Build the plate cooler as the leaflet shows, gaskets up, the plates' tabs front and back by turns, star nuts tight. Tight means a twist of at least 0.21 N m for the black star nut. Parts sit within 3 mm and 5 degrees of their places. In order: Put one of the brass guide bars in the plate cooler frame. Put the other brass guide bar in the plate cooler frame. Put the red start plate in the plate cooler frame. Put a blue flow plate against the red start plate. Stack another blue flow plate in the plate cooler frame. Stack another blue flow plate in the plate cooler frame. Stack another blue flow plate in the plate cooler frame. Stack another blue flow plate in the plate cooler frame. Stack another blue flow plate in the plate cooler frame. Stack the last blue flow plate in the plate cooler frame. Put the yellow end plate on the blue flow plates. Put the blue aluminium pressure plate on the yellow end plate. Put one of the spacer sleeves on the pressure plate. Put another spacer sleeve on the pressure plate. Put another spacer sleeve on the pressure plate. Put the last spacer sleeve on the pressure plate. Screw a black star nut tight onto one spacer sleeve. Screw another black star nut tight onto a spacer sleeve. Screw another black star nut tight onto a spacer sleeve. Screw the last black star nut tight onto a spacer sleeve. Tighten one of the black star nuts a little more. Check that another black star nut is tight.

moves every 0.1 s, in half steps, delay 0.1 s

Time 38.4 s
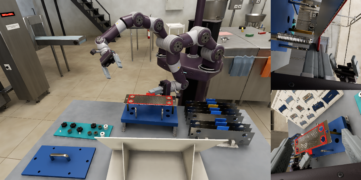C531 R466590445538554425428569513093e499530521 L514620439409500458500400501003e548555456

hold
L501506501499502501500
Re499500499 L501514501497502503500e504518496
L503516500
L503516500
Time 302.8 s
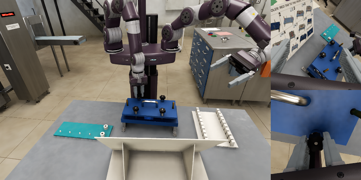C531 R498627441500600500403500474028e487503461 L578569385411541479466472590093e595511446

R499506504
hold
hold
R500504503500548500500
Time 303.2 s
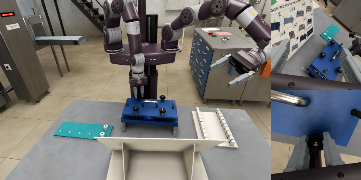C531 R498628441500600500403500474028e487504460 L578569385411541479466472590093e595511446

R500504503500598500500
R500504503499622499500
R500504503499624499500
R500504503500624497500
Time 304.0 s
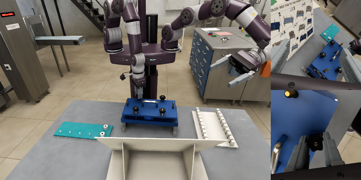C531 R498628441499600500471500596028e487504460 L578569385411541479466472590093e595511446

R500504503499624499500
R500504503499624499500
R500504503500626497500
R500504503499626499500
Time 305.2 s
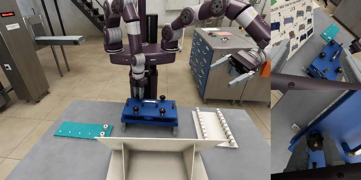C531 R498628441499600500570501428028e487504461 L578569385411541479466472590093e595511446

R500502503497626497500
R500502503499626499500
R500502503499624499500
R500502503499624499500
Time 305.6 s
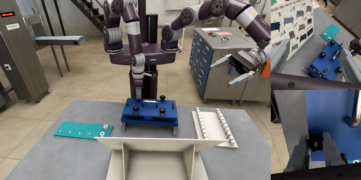C531 R498628441499600500499500400028e487504461 L578569385411541479466472590093e595511446

R500502503497616497500
R500502503497576497500
R500502503499532499500
hold
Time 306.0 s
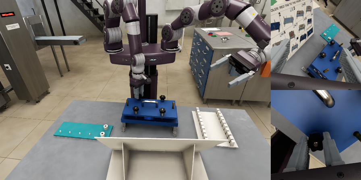C531 R498628441499600500430500428028e487504461 L578569385411541479466472590093e595511446

hold
R500502503500452500515
R500502503500402500511
R500500503500380500500
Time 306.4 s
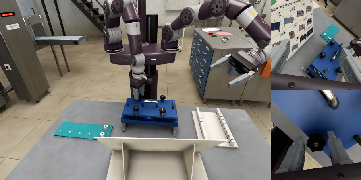C531 R498628441499600500438500421044e487505461 L578569385411541479466472590093e595511446

R497498503500380500500
R497498503500378500500
R497498503500378500500
R497498503500378500500
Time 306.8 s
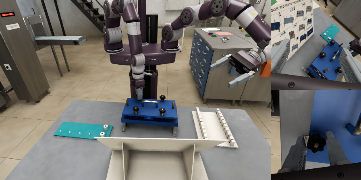C531 R498628441499600500520500402039e487504461 L578569385411541479466472590093e595511446

R499498501500380500500
R499500501500380500500
R499500501499378501500
R497498503499378501500
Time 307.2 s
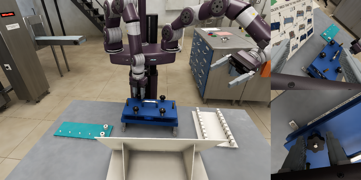C531 R498628441500600500588500452039e487504460 L578569385411541479466472590093e595511446

R497498503499378501500
R497498503501380501500
R499500501501380501500
R499500501500378500500
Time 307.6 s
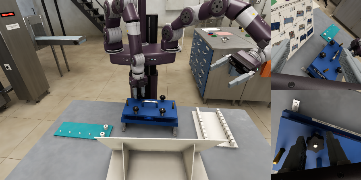C531 R498628442500600500589500546039e487504460 L578569385411541479466472590093e595511446

R499498501499378501500
R497498503499378501500
R499498501499378501500
R499498501500380500500
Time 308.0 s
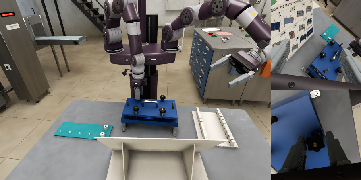C531 R498628441500600500521500598039e487504460 L578569385411541479466472590093e595511446

R499498501500380500500
R497500503499378501500
R497500503499378501500
R497498503499378501500
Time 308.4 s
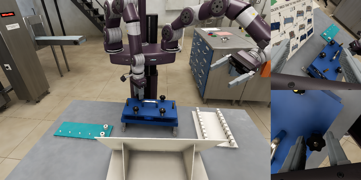C531 R498629441500600500439500579039e487504460 L578569385411541479466472590093e595511446

R499498501500396500461
R499500501500476500500
R499500501500564500500
R499500501500612500500
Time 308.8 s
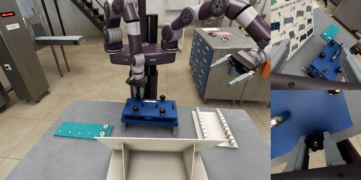C531 R498628441500600500408500540030e487504459 L578569385411541479466472590093e595511446

R499500501499622499500
R499500501499622499500
R499500501500622497500
R497498503500622497500
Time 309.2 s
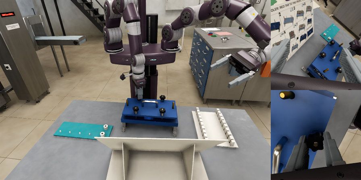C531 R498628441499600500467500595030e487504460 L578569385411541479466472590093e595511446

R497498503500622500500
R497498503500622500500
R499498504501622499500
R499498504500622497500
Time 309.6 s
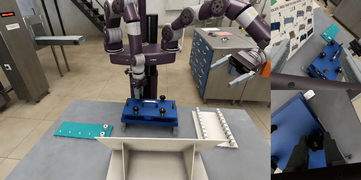C531 R498628441499600500561501579030e487504460 L578569385411541479466472590093e595511446

R499498504500622497500
R499498504501620499500
R500498503501620499500
R500498503500622497500
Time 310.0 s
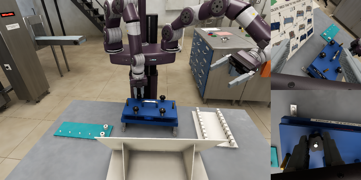C531 R498628441499600500600501505028e487504460 L578569385411541479466472590093e595511446

R500498503500622497500
R500498503500622497500e497504506 Le501502499
R500498503500622497500
R500498503500622497500
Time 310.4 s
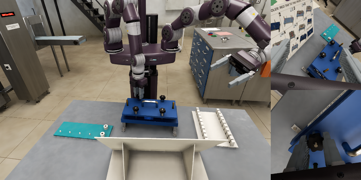C531 R498629441499600500575501434028e487504460 L578569385411541479466472590093e595511446

R500498503499622499500
R500498503499622499500
R500498503499622499500
R500498503499620499500
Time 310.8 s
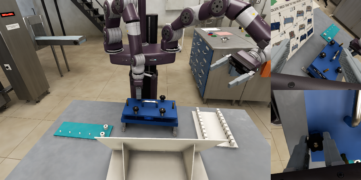C531 R498629441499600501498501400028e487504460 L578569385411541479466472590093e595511446

R500498503497612497500
R500498503499572499500
R500498503499530499500
hold
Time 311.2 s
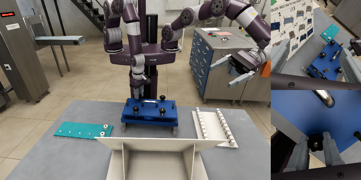C531 R498629441499600500430500429028e487505461 L578569385411541479466472590093e595511446

hold
R500498503499450499515
R500498503500402500511
R500498503500378500500
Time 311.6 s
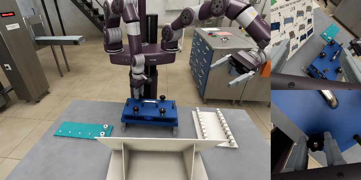C531 R498629441500600500446500416044e487505461 L578569385411541479466472590093e595511446

R499498501500376500500
R497498503500378500500
R497498503500378500500
R499498501500378500500
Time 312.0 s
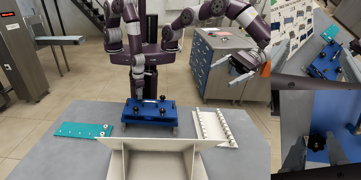C531 R498628441499600500520500402039e487504460 L578569385411541479466472590093e595511446

R499500501499378501500
R499500501499380501500
R497498503500380500500
R497498503500378500500
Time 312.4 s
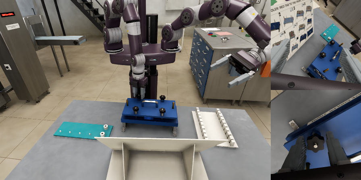C531 R499629441499600500592500462039e487504460 L578569385411541479466472590093e595511446

R497498503500378500500
R499498501500378503500
R499498501500380503500
R499500501500378500500
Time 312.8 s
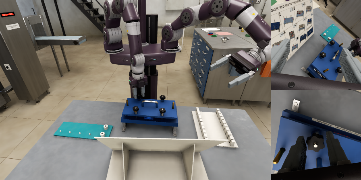C531 R498628441500600500593500537039e487504460 L578569385411541479466472590093e595511445

R499500501500378500500
R497500503499378501500
R497498503499380501500
R497498503499380501500
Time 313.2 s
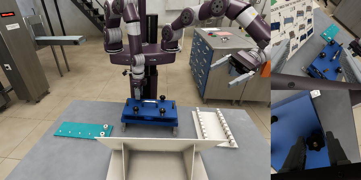C531 R498629441500600500531500595039e487504460 L578569385411541479466472590093e595511445

R499498501500378500500
R499498501500378500500
R499498501499380501500
R499498501499380501500
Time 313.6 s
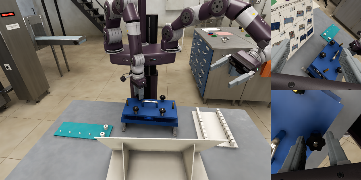C531 R498628441500600500439500579039e487504459 L578569385411541479466472590093e595511446

R499498501499394501461
R499500501500474500500
R497500503500564500500
R499500501499612499500
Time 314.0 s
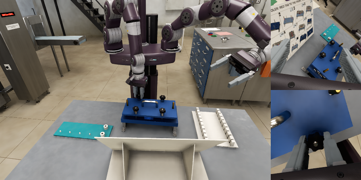C531 R498628441500600500408500540030e488504459 L578569385411541479466472590093e595511446

R499500501499622499500
R499500501500622497500
R499498501500622497500
R497498503499622499500
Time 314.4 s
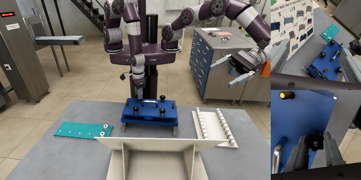C531 R498628441500600500467500595030e487504460 L578569385411541479466472590093e595511445

R497498503500622500500
R499498504501622499500
R499498504501620499500
R499498504500620497500
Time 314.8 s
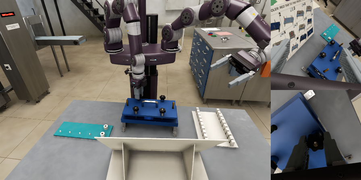C531 R498628441499600500561501580030e487504460 L578569385411541479466472590093e595511446

R499498504500622497500
R499498504500622497500
R499498504501622499500
R499498504501622499500
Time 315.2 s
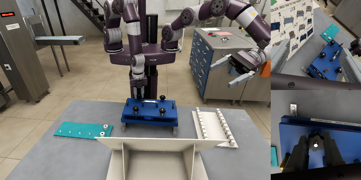C531 R498629441499600500600501505030e487504460 L578569385411541479466472590093e595511446

R499498504500622497500
R499498504500622497500
R500498503500622497500
R500498503499622499500e497504506 Le500502497
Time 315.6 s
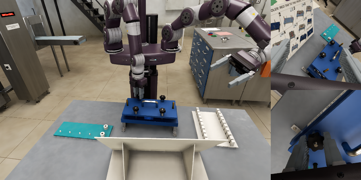C531 R498629441500600500576500434030e487504460 L578569385411541479466472590093e595511446

R500498503500622500500
R500498503499620499500
R500498503500620497500
R500498503500622497500
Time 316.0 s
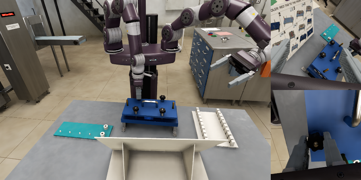C531 R498629441499600500488500401030e487505461 L578569385411541479466472590093e595511445

R500498503499614499500
R500498503500574500500
hold
hold
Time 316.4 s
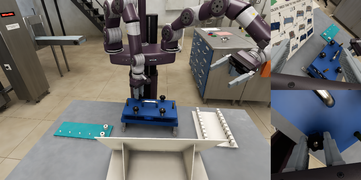C531 R498629441499600500430500428030e487505461 L578569385411541479466472590093e595511445

hold
R500498503500454500514
R500498503500408500509
R500498503500386500500
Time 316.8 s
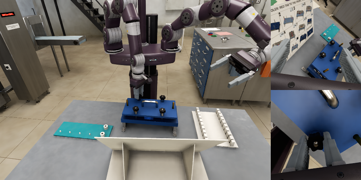C531 R498629441499600500446500416040e487505461 L578569385411541479466472590093e595511445

R499498501500386500500
R499498501500386500500
R499498501500386500500
R499498501500386500500
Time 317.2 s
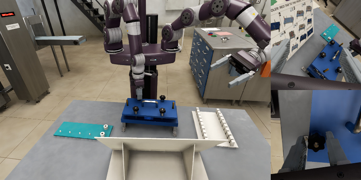C531 R498628441499600500515500401039e487504460 L578569385411541479466472590093e595511445

R497500503500386500500
R497500503499386501500
R497498503499386501500
R499498501500386500500
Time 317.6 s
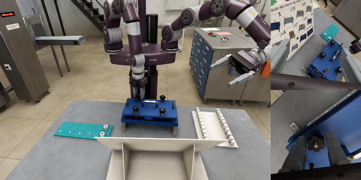C531 R498629441500600500582500443039e487504460 L578569385411541479466472590093e595511445

R499498501501386501500
R499498501499386501500
R499498501499386501500
R499498501500386500500
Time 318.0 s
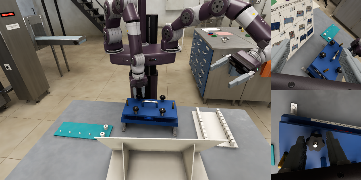C531 R498628441500600500595500532039e487504460 L578569385411541479466472590093e595511445

R497498503501386501500
R497500503500384503500
R497500503499384501500
R497500503500386500500
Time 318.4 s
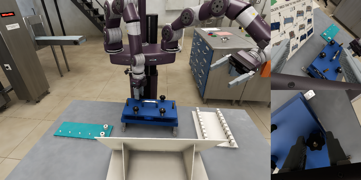C531 R498629441499600500541500591039e487504460 L578569385411541479466472590093e595511445

R497498503500388500500
R499498501499386501500
R499498501499386501500
R499498501500386500500
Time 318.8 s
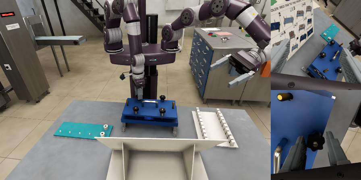C531 R498629441499600500461500592039e487504459 L578569385411541479466472590093e595511445

R499498501500386500500
R499498501499386501500
R499500501499394501500
R499500501500430500500
